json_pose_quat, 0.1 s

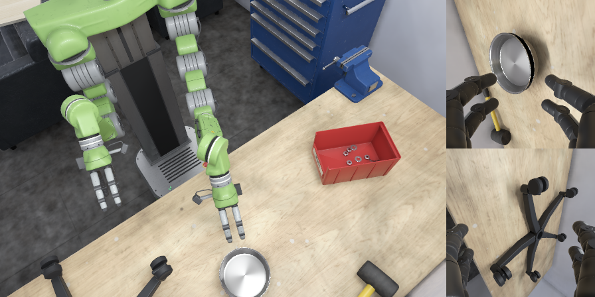R 528 -321 222, 68 -22 -70, 71 -4 71, 126, tips 18 -74 147, 18 74 147, -18 74 147, -18 -74 147. L 785 -81 126, 63 -22 -74, -68 30 -67, 60, tips 18 38 146, 18 -38 146, -18 -38 147, -18 37 146. Camera 1051 -214 1037, -48 25 -84, 57 82 -8
{"right": {"position": [0.528, -0.321, 0.222], "rotation": [0.335, 0.692, 0.607, 0.198], "gripper": 0.126, "thumb": [0.018, -0.074, 0.147], "index": [0.018, 0.074, 0.147], "middle": [-0.018, 0.074, 0.147], "ring": [-0.018, -0.074, 0.147]}, "left": {"position": [0.785, -0.081, 0.126], "rotation": [0.216, -0.517, 0.777, -0.288], "gripper": 0.060, "thumb": [0.018, 0.038, 0.146], "index": [0.018, -0.038, 0.146], "middle": [-0.018, -0.038, 0.147], "ring": [-0.018, 0.037, 0.146]}}

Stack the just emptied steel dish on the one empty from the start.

{"right": {"rotation": [0.336, 0.692, 0.607, 0.198]}, "left": {"position": [0.766, -0.074, 0.158], "rotation": [0.224, -0.516, 0.763, -0.318], "thumb": [0.018, 0.038, 0.147], "index": [0.018, -0.039, 0.146]}}
